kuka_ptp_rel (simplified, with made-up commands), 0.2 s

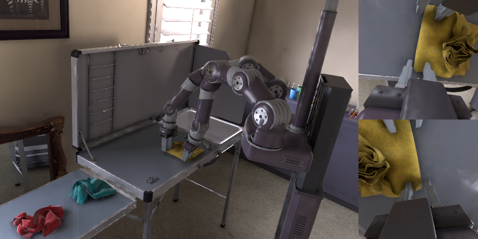R joints -7 60 34 54 0 33 -154, 527 -131 816, 0 0 -100, 32 95 0, 32. L joints -38 60 18 95 -7 -15 29, 406 -89 815, 26 -24 -93, -30 -94 16, 30. Torso joints 792. Base. Camera 98 1285 1580, 24 -90 -37, -95 -30 11

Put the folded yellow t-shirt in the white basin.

R: PTP_REL {A1 -0.05, A2 0.11, A3 0.06, A4 -0.02, A5 -0.01, A6 -0.15, A7 0.05}
L: PTP_REL {A1 0.06, A2 0.13, A3 -0.04, A4 -0.14, A5 -0.11, A6 0.05, A7 0.05}
